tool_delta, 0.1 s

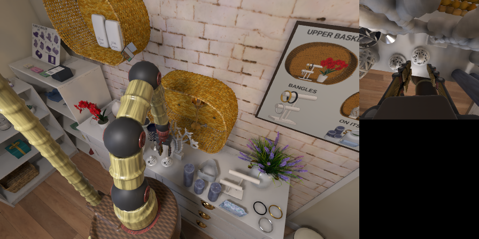R -96 980 669, 0 100 0, 95 0 -30, 46. Base. Camera 1113, 0 70 71, 100 0 0

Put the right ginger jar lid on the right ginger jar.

R508505515500500500500 B500500500
